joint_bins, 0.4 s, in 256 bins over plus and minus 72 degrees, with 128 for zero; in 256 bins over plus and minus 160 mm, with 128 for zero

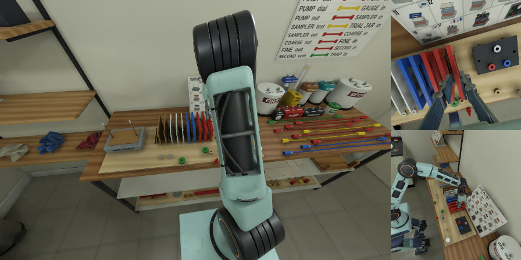R joints -16 31 -28 90 16 62 -15, 556 -39 156, 1 -1 -100, -3 -100 1, 20. Torso joints 352. Base. Camera -1 124 639, 68 -9 -73, -14 -99 0

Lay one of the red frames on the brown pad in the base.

130 133 130 131 130 122 126 37 128 128 128 128
